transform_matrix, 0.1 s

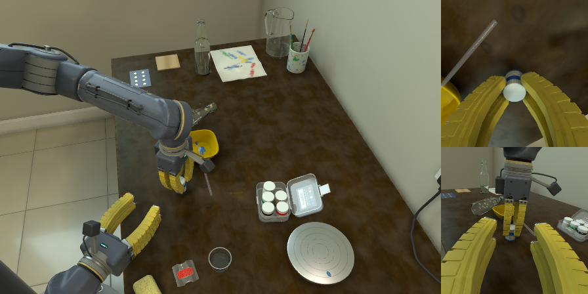R 361 -228 120, 97 22 -5, 22 -97 0, 50. L 499 -194 34, 0 0 -100, -96 -29 0, 19. Camera 144 -645 832, 50 43 -76, 65 -76 0
right matrix: 0.050 0.223 0.974 0.361 0.012 -0.975 0.223 -0.228 0.999 0.001 -0.052 0.120; gripper: 0.050
left matrix: 0.291 -0.957 0.002 0.499 -0.957 -0.291 0.002 -0.194 -0.002 -0.002 -1.000 0.034; gripper: 0.019

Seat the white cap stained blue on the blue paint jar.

right matrix: 0.050 0.223 0.973 0.364 0.012 -0.975 0.223 -0.228 0.999 0.001 -0.052 0.120; gripper: 0.049
left matrix: 0.514 -0.858 0.001 0.500 -0.858 -0.514 0.003 -0.194 -0.002 -0.002 -1.000 0.038; gripper: 0.014
